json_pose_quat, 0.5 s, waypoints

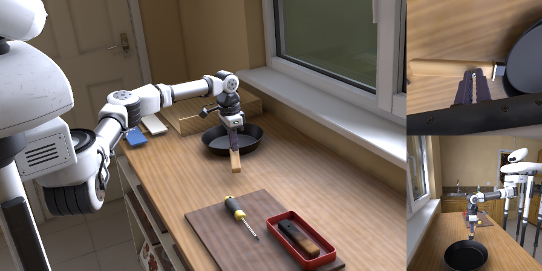R 832 317 81, 2 -1 -100, 27 96 0, 8. Base. Camera 74 -891 760, 43 81 -40, 85 -52 -12
{"arm": {"position": [0.832, 0.317, 0.081], "rotation": [0.008, 0.138, 0.990, -0.002], "gripper": 0.008}, "base": [0.000, 0.000, 0.000]}

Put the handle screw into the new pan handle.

{"arm": {"position": [0.832, 0.317, 0.078], "rotation": [0.008, 0.160, 0.987, -0.002], "gripper": 0.000}}
